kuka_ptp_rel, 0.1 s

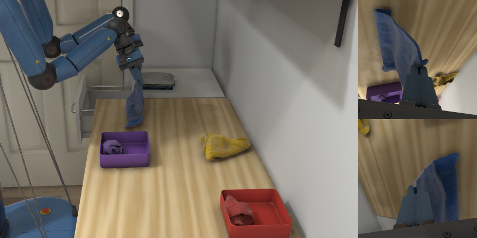R joints -30 14 106 -11 -101 -63, 522 -8 977, 37 -1 -93, -93 1 -37, 3. L joints 10 8 111 28 -102 -96, 527 192 976, 32 -41 -85, 93 -2 36, 2. Torso joints 736. Base. Camera 453 -1630 1590, 13 89 -43, 99 -12 3

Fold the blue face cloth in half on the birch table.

R: PTP_REL {A1 1.13, A2 1.54, A3 -3.57, A4 1.21, A5 1.01, A6 -0.50}
R: GRIP(0.0)
L: PTP_REL {A1 -0.73, A2 1.71, A3 -3.45, A4 -1.15, A5 0.62, A6 0.28}
L: GRIP(0.3)
